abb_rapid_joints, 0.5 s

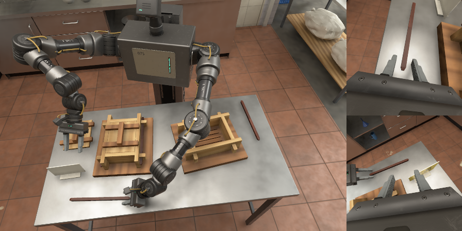R joints 122 37 -121 120 -57 -28 -15, 614 -250 1002, 71 3 -71, 4 -100 0, 53. L joints 81 5 -101 40 -37 31 -119, 722 -11 819, 16 -70 -69, -97 -22 0, 40. Torso joints 660. Base. Camera 970 298 1849, -58 -15 -80, -21 98 -3
T_ROB_R: MoveAbsJ [121.6,37.1,-121.4,119.8,-57.2,-27.7,-14.7], vmax, fine, tool0;
T_ROB_R: g_MoveTo 52.6;
T_ROB_L: MoveAbsJ [80.9,5.2,-100.8,39.6,-36.6,30.8,-119.4], vmax, fine, tool0;
T_ROB_L: g_MoveTo 39.7;
Set_torso [659.7];
Set_base [0.0,0.0,0.0];

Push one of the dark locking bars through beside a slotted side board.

T_ROB_R: MoveAbsJ [121.5,37.1,-121.4,119.8,-57.2,-27.7,-14.8], vmax, fine, tool0;
T_ROB_L: MoveAbsJ [80.9,4.0,-101.7,37.5,-36.8,32.1,-119.3], vmax, fine, tool0;
T_ROB_L: g_MoveTo 0.0;
